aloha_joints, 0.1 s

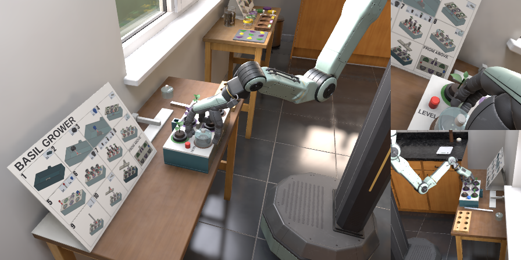R joints -50 19 98 -27 -88 58, 525 419 106, 3 18 -98, 99 -17 0, 70, tips 19 11 148, 31 100 150, 8 101 149, -13 49 78. Torso joints 664. Base. Camera 281 1179 730, 27 -75 -60, -94 -33 -1
[-0.881, 0.336, 1.705, -0.466, -1.541, 1.006, 0.61, 0.019, 0.011, 0.148, 0.031, 0.100, 0.150, 0.008, 0.101, 0.149, -0.013, 0.049, 0.078, 0.664, 0.000, 0.000, 0.000]

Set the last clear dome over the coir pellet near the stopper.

[-0.881, 0.352, 1.736, -0.466, -1.583, 0.985, 0.61, 0.019, 0.012, 0.148, 0.031, 0.100, 0.150, 0.008, 0.101, 0.149, -0.013, 0.049, 0.079, 0.664, 0.000, 0.000, 0.000]
